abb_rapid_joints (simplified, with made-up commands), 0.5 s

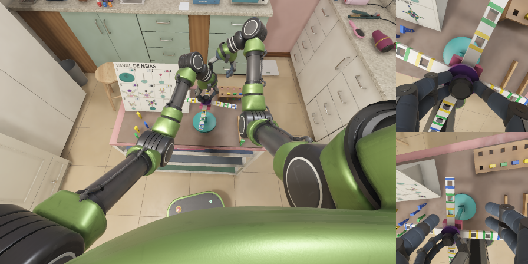R joints 13 36 85 50 -105 114, 676 -254 337, 9 13 -99, -29 -95 -15, 65, tips 0 -42 145, 12 41 147, -12 41 147. L joints -32 39 68 34 -86 123, 595 -169 261, 0 0 -100, -5 -100 0, 28, tips 0 23 145, 12 -23 147, -12 -22 146. Torso joints 750. Base. Camera 97 -16 934, 43 -9 -90, -22 -98 0
T_ROB_R: MoveAbsJ [13.0,35.8,84.5,50.2,-104.8,113.7], v10, fine, tool0;
T_ROB_R: g_MoveTo 65.3;
T_ROB_R: Set_thumb [0.0,-41.6,145.0];
T_ROB_R: Set_index [11.5,40.9,146.7];
T_ROB_R: Set_middle [-11.5,40.8,146.7];
T_ROB_L: MoveAbsJ [-31.8,39.2,67.6,34.1,-85.5,122.7], v10, fine, tool0;
T_ROB_L: g_MoveTo 28.5;
T_ROB_L: Set_thumb [0.0,23.2,145.4];
T_ROB_L: Set_index [11.5,-22.6,147.0];
T_ROB_L: Set_middle [-11.5,-22.2,146.3];
Set_torso [750.0];
Set_base [0.0,0.0,0.0];

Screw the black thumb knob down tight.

T_ROB_R: MoveAbsJ [13.0,35.9,84.4,50.2,-104.8,113.6], v10, fine, tool0;
T_ROB_R: g_MoveTo 65.8;
T_ROB_R: Set_thumb [0.0,-42.3,145.1];
T_ROB_R: Set_index [11.5,41.5,146.6];
T_ROB_R: Set_middle [-11.5,41.4,146.7];
T_ROB_L: MoveAbsJ [-35.9,33.7,77.0,8.2,-71.7,167.8], v300, fine, tool0;
T_ROB_L: g_MoveTo 29.4;
T_ROB_L: Set_thumb [0.0,22.0,145.4];
T_ROB_L: Set_index [11.5,-19.0,146.1];
T_ROB_L: Set_middle [-11.5,-21.1,146.3];
Set_base [-0.1,-0.1,0.0];
